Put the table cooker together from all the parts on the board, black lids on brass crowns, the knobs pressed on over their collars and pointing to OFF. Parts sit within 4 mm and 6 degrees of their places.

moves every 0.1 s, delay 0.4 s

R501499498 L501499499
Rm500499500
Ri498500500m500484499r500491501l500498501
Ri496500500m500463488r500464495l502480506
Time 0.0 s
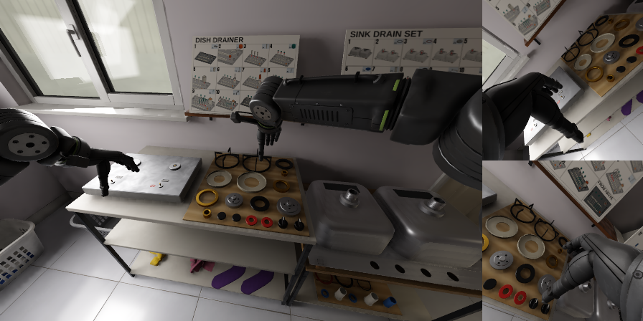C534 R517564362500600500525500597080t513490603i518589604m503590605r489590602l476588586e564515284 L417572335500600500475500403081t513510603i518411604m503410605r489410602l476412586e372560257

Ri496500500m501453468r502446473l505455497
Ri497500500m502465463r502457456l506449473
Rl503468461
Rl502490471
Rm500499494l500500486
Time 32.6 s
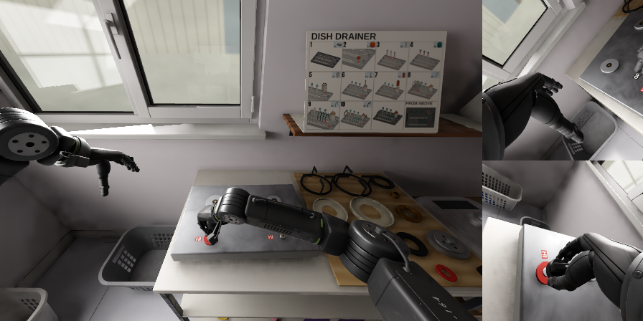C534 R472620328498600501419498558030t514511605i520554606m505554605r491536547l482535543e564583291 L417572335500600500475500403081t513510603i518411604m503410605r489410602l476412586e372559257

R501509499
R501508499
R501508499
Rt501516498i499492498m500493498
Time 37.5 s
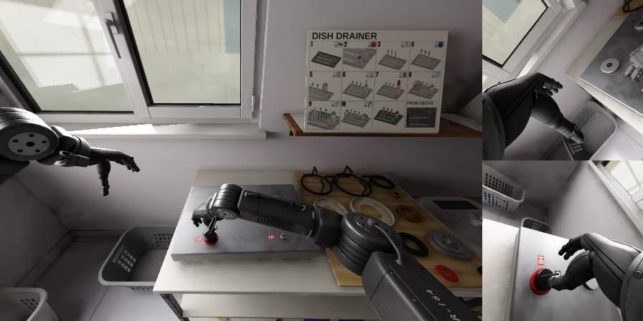C534 R471620329499600501417498556046t513511605i520569606m505569605r492534555l482533550e562579293 L417571335500600500475500403081t513510603i518411604m503410605r489410602l476412586e372559257

hold
hold
Rt500502500i500497500m500497500
Rt500504500i500495500m500495500
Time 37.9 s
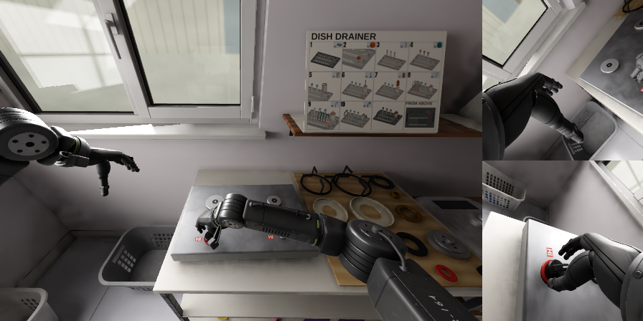C534 R472627328498600501417498556047t513510605i520569606m505569605r492534555l482533550e563583291 L417572335500600500475500403081t513510603i518411604m503410605r489410602l476412586e372559257

Rt500505500m500495500
Ri500495500m500495500
Rt499500500i500494500m500495500
Ri500494500m500495500
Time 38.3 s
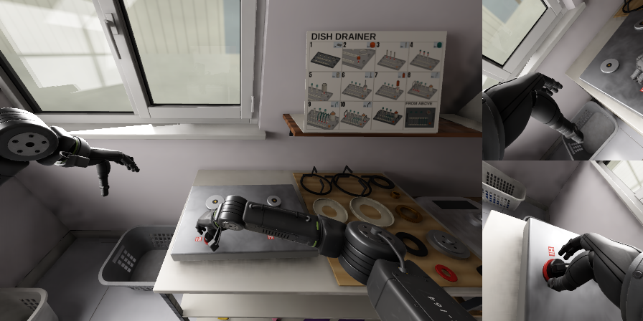C534 R472628328498600501417498556043t513511605i520567606m505567605r492534555l482533550e563584291 L417572335500600500475500403081t513510603i518411604m503410605r489410602l476412586e372559257

Ri500494500m500495500
Ri500494500m500495500
Ri500494500m500495500
Rt500504499i500497499m500498499
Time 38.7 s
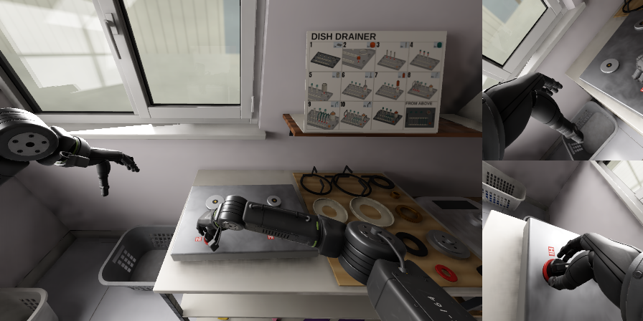C534 R472628328498600501417498556036t513512605i520560606m505561605r492534555l482533550e563584291 L417572335500600500475500403081t513510603i518411604m503410605r489410602l476412586e372559257

Rt501512498i499495498m500496498r500500499l500500499
R502500499t501519497i498493498m500493497r500500497l501500498
Rt501520496i498491497m500491497
Rt501520496i499489497m500490497l501501498
Rr500500498l501500498
Rr500500498
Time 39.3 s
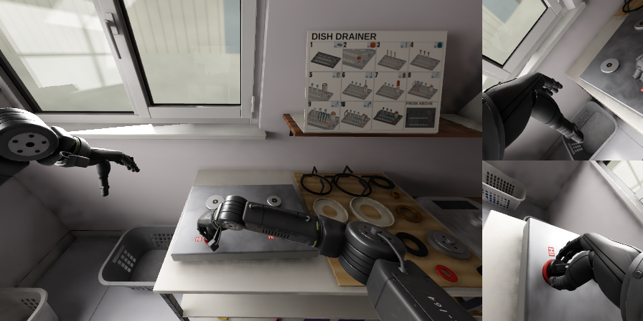C534 R472628328498600501417498556031t513513604i520556605m505558605r492534554l482533549e563584291 L417572335500600500475500403081t513510603i518411604m503410605r489410602l476412586e372559257

Rm499490496r500500498l500500498
hold
Rr500500498l500500498
R501498499
R501497499
Rr500501498l500501499
hold
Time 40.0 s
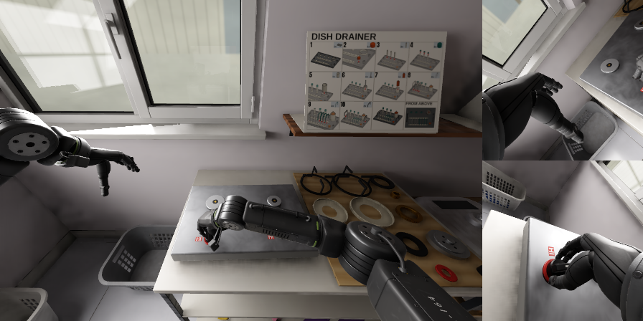C534 R472628328498600501417498556030t513514605i521555605m505557605r492534550l482533545e563584291 L417572335500600500475500403081t513510603i518411604m503410605r489410602l476412586e372559257

hold
R501498499t500510499i499495499m500495499
R501499499t500499500i500499500m500499500r500499501l500499500
Ri500501500m500501500
R501499499t500499500i500501500m500502500
Rt500499500i500502500
Rt500498500i500503500m500503500
Rt500493499i499512499m500510499r500500503l500500501
Rt500495499l500501503
Rt500498500l500500503
Rt499502500r500501503
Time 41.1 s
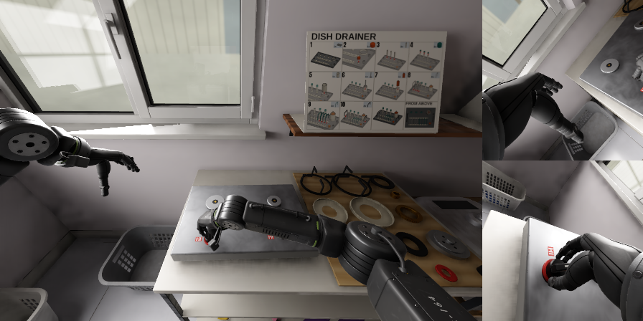C534 R472627328498600501417498556036t513511605i521558606m505560606r492533549l482533544e563583291 L417572335500600500475500403081t513510603i518411604m503410605r489410602l476412586e372559257

Rl500500501
R501497499r500500503l501500503
R501488499
R502477499
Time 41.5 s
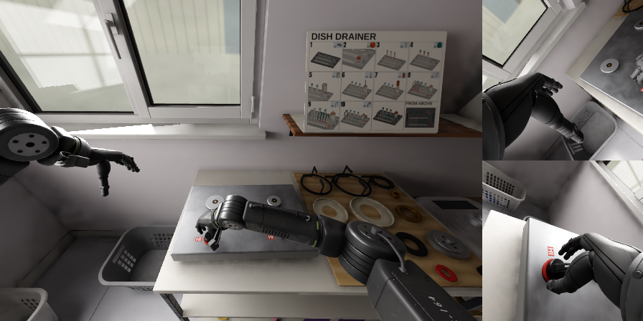C534 R472627328498600501417498556050t513507604i520569605m505569605r492533552l482533547e563583291 L417572335500600500475500403081t513510603i518411604m503410605r489410602l476412586e372559257

R509469500501501500500e509482504
R520469502501502500500t500503500i500497500m500498500
R538480505501504501500t500509500i500491500m500492500
R553493507502506502500t500512500i500488500m500488500
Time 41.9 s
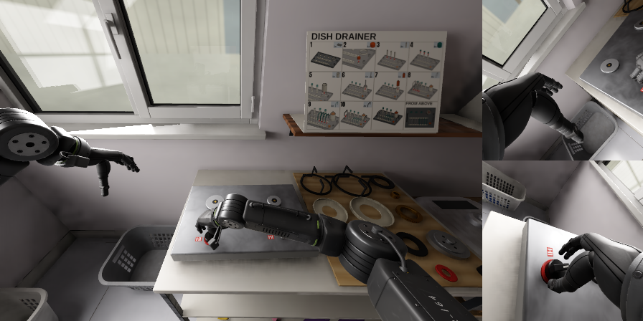C534 R472625328498600501417498556048t512508604i520570605m505570605r492534555l482533549e563583291 L417572335500600500475500403081t513510603i518411604m503410605r489410602l476412586e372559257

R563503509502507502500t500512500i500488500m500489500
R567506509503508502500t500503500i499499500m500499500
R567507510502508502500t502516496i499493498m500493498r499500499l500500499
R567508509502508502500t500501500i500498500m500497500r499500501l500500501e548500471
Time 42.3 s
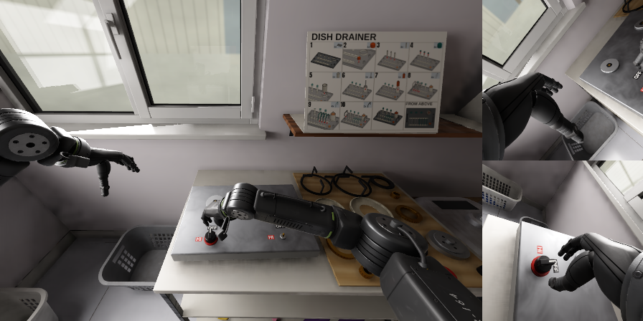C534 R480617330498600502419497559038t512513604i520564605m505565605r492534555l483533550e569578292 L417572335500600500475500403081t513510603i518411604m503410605r489410602l476412586e372559257

R567508510502508502500t500500501i500499500m500498500e546498469
R567508510503508502500t501511497i499495499m500494498r500500499l500500499e542497468
R567508510503508502500t500499501i500500501m500500501r500501500l500499500
R567507510503508502500t501509497i500496499m500496499r500500499l500500499
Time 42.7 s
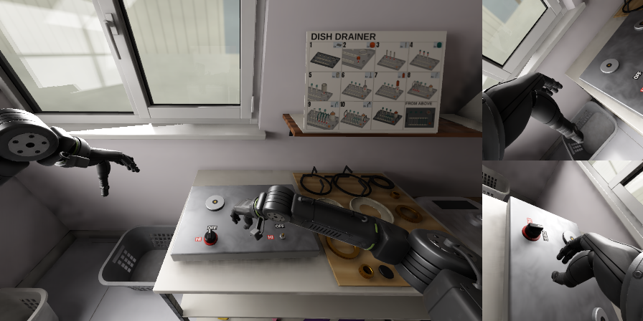C534 R505619334495600506426492567014t513528603i520554604m505555604r491533555l482533549e591580281 L417572335500600500475500403081t513510603i518411604m503410605r489410602l476412586e372559257

R567507509503508502500t499493502i501502501m500503502r500500501l500500501
R567507510503508502500m500502501
R567508510503508502500
R567508510502508502500
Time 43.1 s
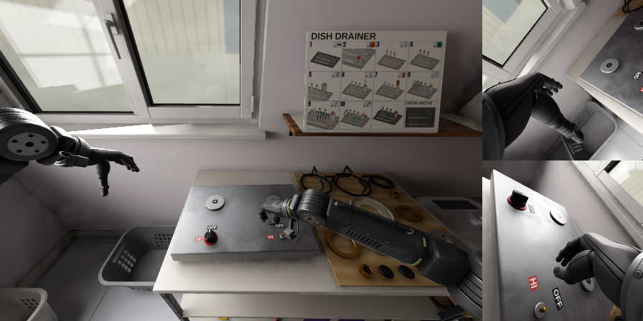C534 R525621337493599509432488572011t513530603i519553605m505553604r491534555l482533550e602579272 L417571335500600500475500403081t513510603i518411604m503410605r489410602l476412586e372559257

R568507510503508502500i500501500
R567507509503508502500e515493476
R567507509503508502500
R567507510503509502500
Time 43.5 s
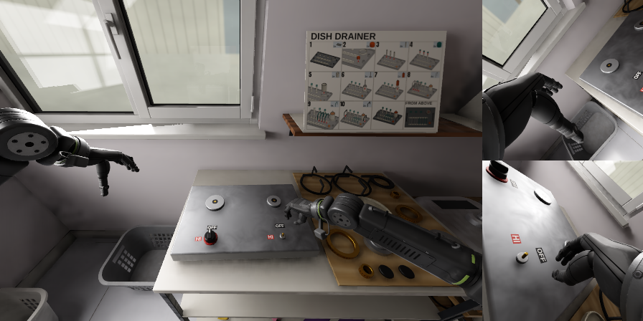C534 R551624341491599514440484578017t512525604i520554605m505555605r491534556l482533550e614578258 L417571335500600500475500403081t513510603i518411604m503410605r489410602l476412586e372559257

R567507510503509502500
R567508510503509502500
R564508509503508502500
R560509509503507501500
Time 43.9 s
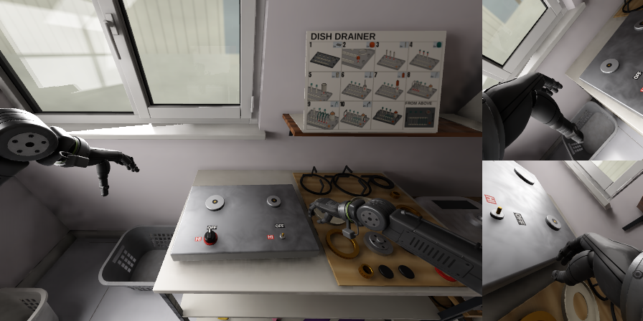C534 R574627345490598518448479583018t512524605i520555605m505555605r491534556l482533550e618576250 L417572335500600500475500403081t513510603i518411604m503410605r489410602l476412586e371559257

R545512506502506501500
R529516504502505500500
R514513501501503500500
R505507500
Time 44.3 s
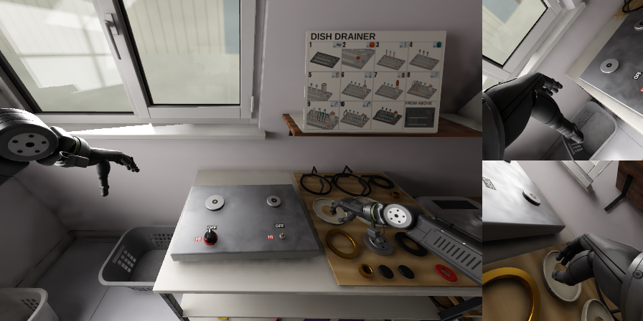C534 R593630348489597522457476587018t512524605i520555605m505555605r491534556l482533550e619577247 L417572335500600500475500403081t513510603i518411604m503410605r489410602l476412586e371559257

R501502499
hold
hold
hold
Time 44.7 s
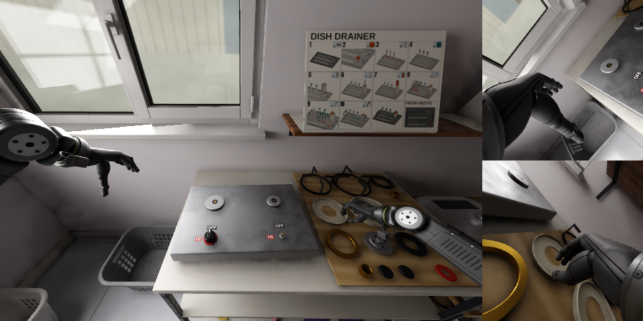C534 R604634349490597524461474588018t512524605i520555605m505555605r491534556l482533550e618581247 L417572335500600500475500403081t513510603i518411604m503410605r489410602l476412586e371559257

hold
R499499499
R499499500
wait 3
R499510499
R498519500
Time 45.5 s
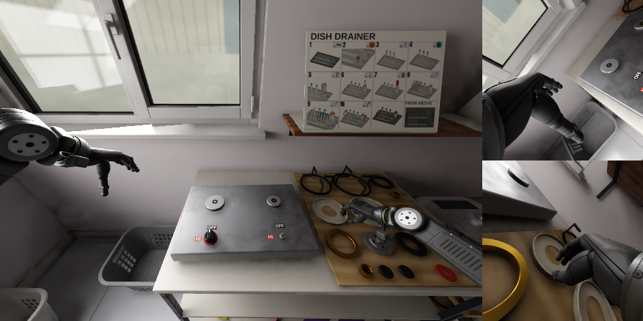C534 R603634349490597524461474588018t512524605i520555605m505555605r491534556l482533550e618581247 L417572335500600500475500403081t513510603i518411604m503410605r489410602l476412586e371559257

R498524500
R499520500
R500512499
hold
hold
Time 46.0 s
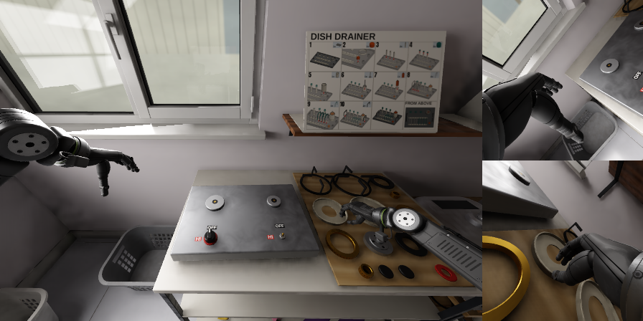C534 R603638350490597524461474588018t512524605i520555605m505555605r491534556l482533550e616584248 L417572335500600500475500403081t513510603i518411604m503410605r489410602l476412586e371559257

Rt500502500i500498500m500497500
Rt500504500i500495500m500495500
Rm500495500
Rt500504500i500495500m500495500
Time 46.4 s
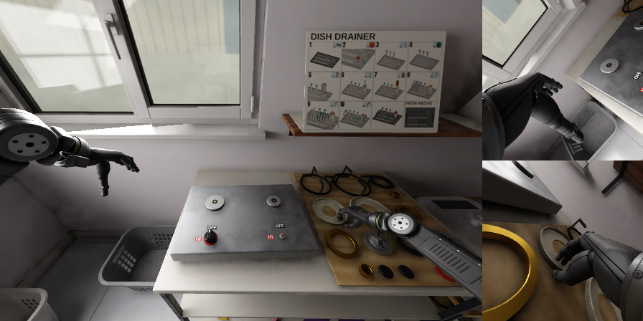C534 R603642350490597524461474588017t513526604i520555605m505555605r491534556l482533550e615586249 L417572335500600500475500403081t513510603i518411604m503410605r489410602l476412586e372559257

Rt500505500i500495500m500495500
Ri500495500m500495500
Rt500505500i500495500m500494500
Rt500505500i500495500m500499500
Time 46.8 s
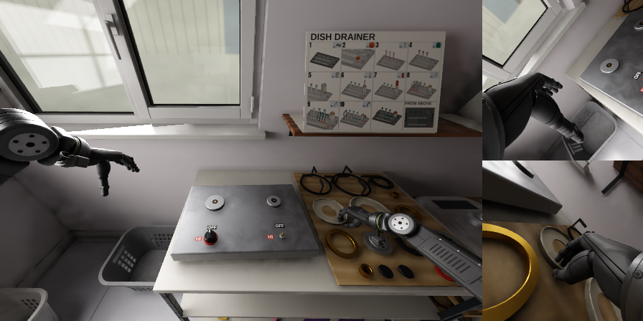C534 R603642350490597524461474589010t513527605i520550605m505550605r491534556l482533550e615586249 L417572336500600500475500403081t513510603i518411604m503410605r489410602l476412586e372559258

Rt500506500m500500499
Rt501516493i498493496m499491495r500500499l500500499
Rt504530483i495485492m498483490r500500497l501500498
Rt506539472i494480488m498478486
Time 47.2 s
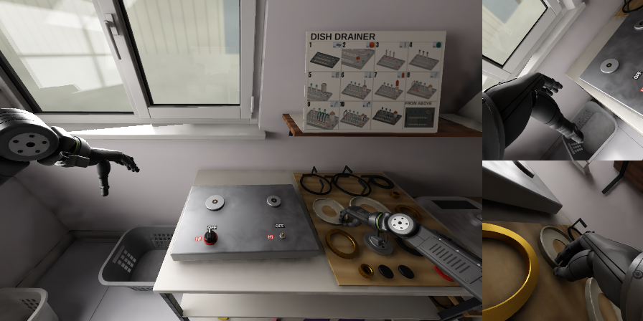C534 R603642350490597524461474589001t513531605i520545606m505545606r491534556l482533550e615586249 L417572336500600500475500403081t513510603i518411604m503410605r489410602l476412586e371559257

Rt506538474m498480487l501500498
Ri494480489m497479487r500500498l501500498
R500497499i494479488m497479486r500500498
R500489499r500500498l500500498e504490500
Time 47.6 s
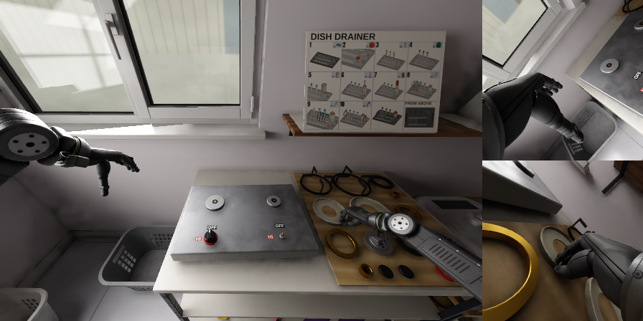C534 R603643350490597524461474589000t513534604i521543605m506544605r491534554l482533549e615586249 L417572335500600500475500403081t513510603i518411604m503410605r489410602l476412586e371559257

R500479499e506486499
R500470499m497479486r500500498l500500498
R500465499500500501500
R500463499r500501498l500501498
